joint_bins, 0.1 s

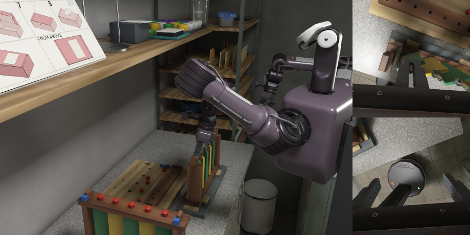R joints 143 74 -137 107 -78 27 115, 440 -345 232, 5 29 -95, 11 -95 -29, 110. L joints 137 38 -126 129 -73 12 31, 415 193 228, 20 16 -97, 62 -78 0, 7. Torso joints 840. Base. Camera -315 1049 828, 65 -66 -37, -71 -70 0

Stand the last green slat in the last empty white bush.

128 128 128 128 128 128 128 255 126 127 127 128 129 125 129 0 128 128 128 128
